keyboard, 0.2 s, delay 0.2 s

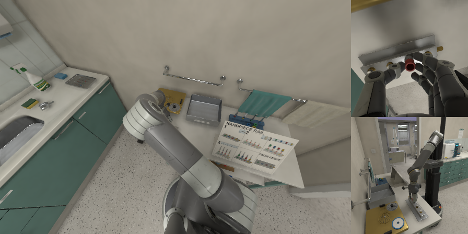R -92 812 500, 8 100 -5, 81 -9 -58, 22, tips 0 -22 175, 30 17 177, 0 24 178, -30 16 177. Base. Camera 904, 0 82 57, 100 0 0

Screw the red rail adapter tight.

> r6 s1 q24 z5 thumb 0 -4 0 index 0 2 0 middle 0 4 0 ring 0 2 0
